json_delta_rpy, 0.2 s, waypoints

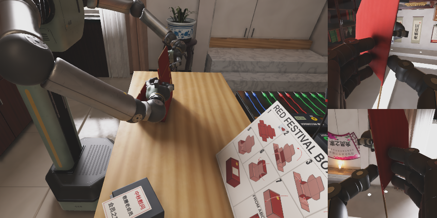R 516 -170 196, 9 99 -11, -99 7 -12, 15, tips 0 -13 140, 23 17 144, 0 20 145, -23 19 145. L 554 30 197, -31 -94 -12, 94 -32 10, 20, tips 0 15 141, 23 -19 145, 0 -22 146, -23 -20 145. Base. Camera 516 -899 586, 2 81 -58, 100 0 3

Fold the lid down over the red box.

{"right": {"position": {"x": -43.7, "y": 7.8, "z": -25.1}, "rotation": {"roll": -10.2, "pitch": -22.9, "yaw": 0.0}, "grip": 0.17, "thumb": {"thumb_x": 0.0, "thumb_y": -5.4, "thumb_z": 3.9}, "index": {"index_x": 0.0, "index_y": 2.7, "index_z": 2.0}, "middle": {"middle_x": 0.0, "middle_y": 0.5, "middle_z": 1.5}, "ring": {"ring_x": 0.0, "ring_y": 1.2, "ring_z": 1.5}}, "left": {"position": {"x": -42.8, "y": 11.3, "z": -25.2}, "rotation": {"roll": -0.1, "pitch": -25.3, "yaw": 1.1}, "grip": 0.18, "thumb": {"thumb_x": 0.0, "thumb_y": 4.1, "thumb_z": 2.7}, "index": {"index_x": 0.0, "index_y": -0.5, "index_z": 0.8}, "middle": {"middle_x": 0.0, "middle_y": 2.0, "middle_z": 0.6}, "ring": {"ring_x": 0.0, "ring_y": -0.5, "ring_z": 0.6}}, "base": {"forward": 0.4, "left": -0.4, "turn_left": 0.0}}
